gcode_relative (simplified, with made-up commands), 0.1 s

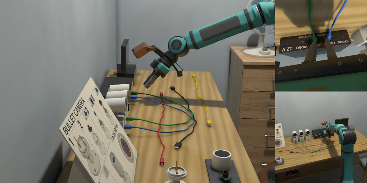R 803 218 85, 54 33 -77, -52 85 0, 25. Base. Camera 117 1820 617, 40 -86 -31, -91 -42 1

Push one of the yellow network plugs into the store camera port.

G91 G1 X-16.7 Y5.1 Z0.2 A-0.1 B-0.1 C4.0 S24.8
